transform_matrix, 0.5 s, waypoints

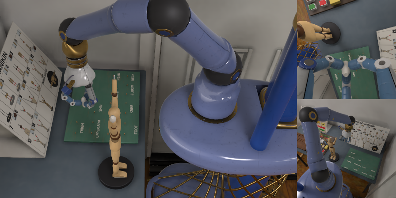R 469 24 244, -6 20 -98, 70 -69 -18, 11, tips 0 -15 132, 11 6 131, -12 7 131. Base. Camera 315 808 1160, -4 -66 -75, -100 1 5
matrix: 0.715 0.696 -0.064 0.469 0.693 -0.694 0.195 0.024 0.092 -0.184 -0.979 0.244; gripper: 0.011; thumb: 0.000 -0.015 0.132; index: 0.011 0.006 0.131; middle: -0.012 0.007 0.131
base: 0.000 0.000 0.000

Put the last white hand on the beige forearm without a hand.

matrix: 0.949 0.311 -0.059 0.416 0.315 -0.916 0.249 0.027 0.024 -0.255 -0.967 0.351; gripper: 0.000; thumb: 0.000 -0.009 0.127; index: 0.002 0.000 0.125; middle: -0.003 0.002 0.125
